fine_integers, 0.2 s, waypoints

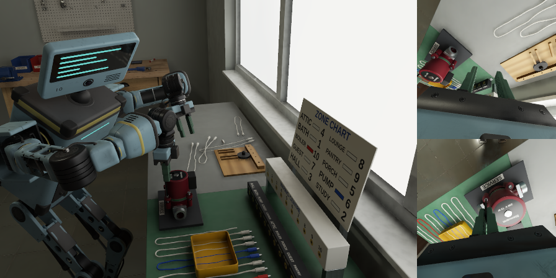R 499 -76 161, 0 0 -100, -21 98 0, 4. L 453 216 201, 31 -15 -94, 42 91 0, 40. Base. Camera 992 -971 737, -32 86 -40, 94 34 -4
49941,-7605,16127,3364,-31197,-12,436,45250,21609,20127,6021,27300,-1129,4049,0,0,0

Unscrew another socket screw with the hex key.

49824,-7412,15727,11068,-29360,4,25,45305,21564,20110,6023,27317,-1121,4049,1,-17,2
